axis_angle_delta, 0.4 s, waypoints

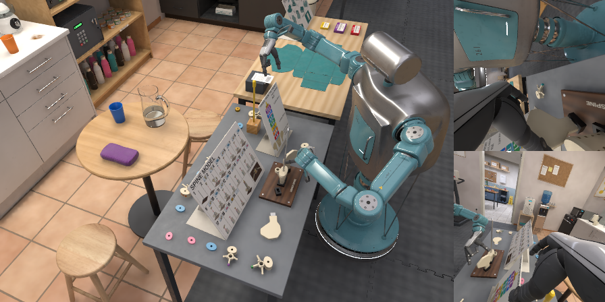R 485 -309 1115, -20 42 -88, 82 57 9, 53, tips 15 0 124, 15 93 125, 6 44 74. L 433 3 855, 35 -61 -72, 88 47 2, 69, tips 15 11 123, 15 -103 125, 6 -44 74. Base. Camera 871 1022 1988, -8 -70 -71, -99 15 -4

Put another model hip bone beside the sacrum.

right position: 0.0 0.0 0.0; gripper: 5.4; thumb: 0.0 -0.1 0.0; index: 0.0 0.0 0.0; middle: 0.0 0.0 0.0
left position: -4.0 4.7 0.5; rotation: 0.62 0.37 -0.70 9.3; gripper: 7.2; thumb: 0.0 0.2 0.0; index: 0.0 -0.3 -0.1; middle: 0.0 0.0 0.1
base: 0.0 0.0 0.0
